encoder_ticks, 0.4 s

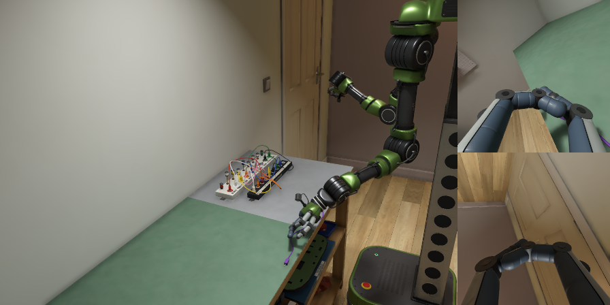R joints 15 7 113 -56 -102 -37, 533 -502 1064, 56 -65 -52, 83 48 28, 0, tips 0 -18 146, 12 -22 97, -12 20 146. L joints 60 -10 94 27 -35 34, 330 678 875, 18 95 -26, 72 -31 -62, 0, tips 0 17 146, 12 21 97, -12 -20 147. Torso joints 685. Base. Camera -47 1650 1624, 50 -78 -39, -86 -51 -7
2217,2131,3337,1415,889,1623,0,0,-18,146,12,-22,97,-12,20,146,2727,1937,3113,2353,1654,2431,0,0,17,146,12,21,97,-12,-20,147,685,0,0,2048

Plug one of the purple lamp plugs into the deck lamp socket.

2217,2131,3337,1415,889,1623,0,0,-18,146,12,-21,97,-12,20,147,2694,1976,3088,2262,1656,2762,0,0,17,146,12,21,98,-12,-20,147,684,0,0,2048
